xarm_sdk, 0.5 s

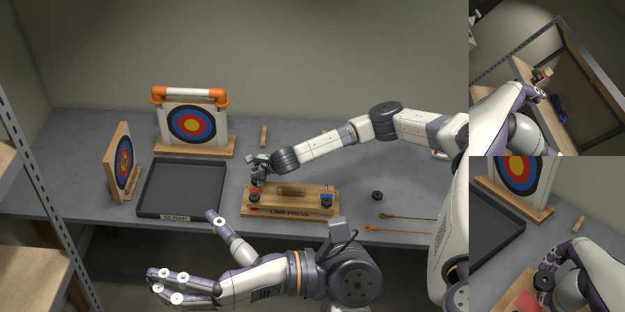R 656 -314 898, 26 13 -96, 45 -89 0, 27, tips 9 26 124, 25 67 126, 6 69 125, -10 42 57, -22 41 52. L 499 406 1552, 96 -26 9, -26 -97 1, 96, tips 15 12 123, 21 -106 124, 4 -106 125, -13 -107 122, -28 -104 102. Base. Camera 279 735 2091, 28 -66 -70, -93 -36 -4
right.set_servo_cartesian([655.7, -314.2, 897.6, -179.9, -17.2, 26.8])
right.set_gripper_position(240)
right.move_thumb(9.3, 25.9, 123.5)
right.move_index(24.5, 67.0, 125.7)
right.move_middle(6.1, 69.2, 125.4)
right.move_ring(-9.8, 41.7, 56.5)
right.move_little(-21.8, 41.3, 51.5)
left.set_servo_cartesian([499.4, 405.6, 1552.3, 3.3, -85.0, 161.8])
left.set_gripper_position(850)
left.move_thumb(15.0, 12.0, 123.1)
left.move_index(21.1, -105.6, 124.2)
left.move_middle(3.9, -106.2, 125.3)
left.move_ring(-12.6, -106.9, 121.5)
left.move_little(-28.2, -104.4, 102.2)
base.move(0.0, 0.0, 0.0)

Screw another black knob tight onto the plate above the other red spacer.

right.set_servo_cartesian([655.0, -315.2, 897.7, -180.1, -17.7, 29.4])
right.set_gripper_position(107)
right.move_thumb(23.3, 59.9, 110.5)
right.move_index(20.8, 47.6, 118.7)
right.move_middle(5.4, 50.4, 117.5)
right.move_ring(-10.8, 42.7, 55.5)
right.move_little(-21.5, 41.4, 51.0)
left.set_servo_cartesian([497.9, 404.1, 1552.9, 2.4, -85.0, 162.6])
